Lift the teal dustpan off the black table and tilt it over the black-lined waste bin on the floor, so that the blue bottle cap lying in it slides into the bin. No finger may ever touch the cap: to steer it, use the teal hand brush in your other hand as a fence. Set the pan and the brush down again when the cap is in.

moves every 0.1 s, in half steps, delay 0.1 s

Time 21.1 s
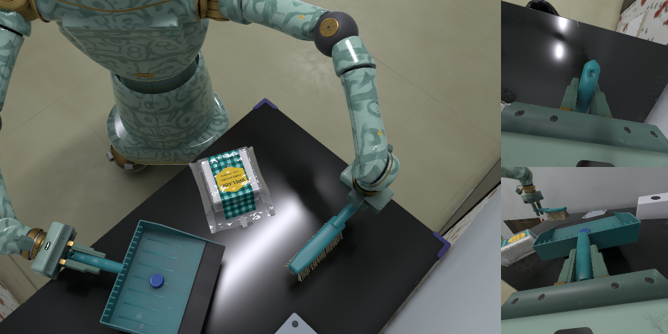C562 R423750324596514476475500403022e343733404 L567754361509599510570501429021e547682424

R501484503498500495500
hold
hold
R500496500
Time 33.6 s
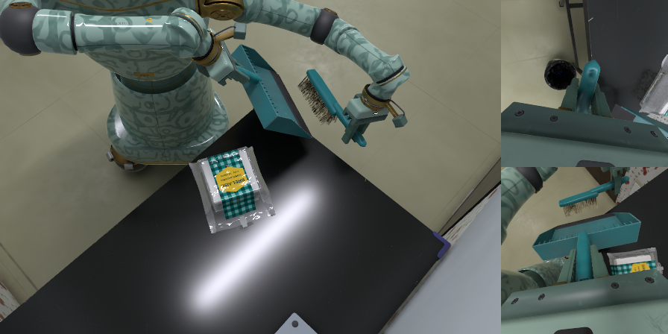C562 R498714423553582521536500407022e396663408 L567763408474593475414466462021e553737484

R451494433504512484500 L519470489504478497500
R443498422506514483500 L522464484504472496500
R438500415506516483500 L522460482505468494500
R437502417505516482500 L522458479505466494500
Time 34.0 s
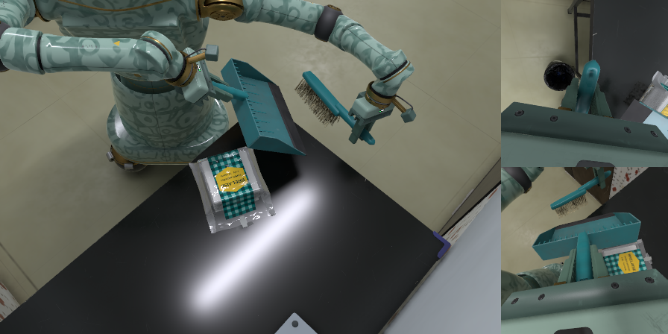C562 R488714409563576518528500404022e381667401 L571758406480594473420469448021e556732483

R440504423503516481500 L519460476507464495500
R443506426505514482500 L515464474506464496500
R445506427504514484500 L512468472506464496500
R446508430501514485500 L508470471506464496500
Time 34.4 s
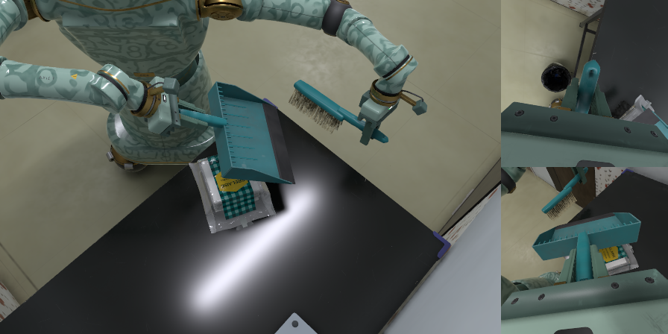C562 R476715391574566513517501401022e363675396 L575750400492596473436474428021e560724480

R448508434501514485500 L506470470506464496500
R449510436501512485500 L504474470506466496500
R449510436501512485500 L500476469507464499500
R450510439501512485500 L498478468507464499500
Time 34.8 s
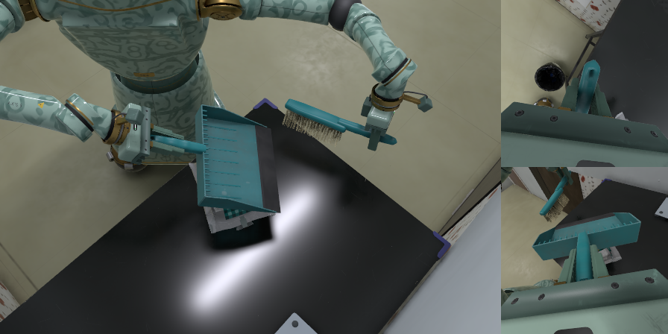C562 R465717377581558506507500400022e351684396 L577745394502597477457480412021e563714475

R451512442500510487500 L497480467507466499500
R453514443500510487500 L494482468506466501500
R453514443500510487500 L490484466506464501500
R452514444498512486500 L488486465506464501500
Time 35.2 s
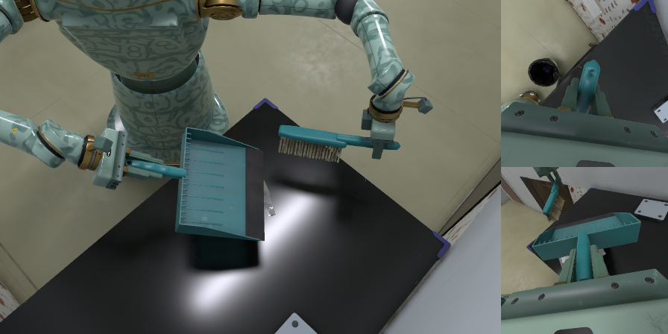C562 R455720364587550500500501400022e342693397 L577742387510598483482485403021e564701467

R454516445498512486500 L488488465506464501500
R455516446498510486500 L488490467505466503500
R455516448499510488500 L486492466507466504500
R455518448499510488500 L483494467507464504500
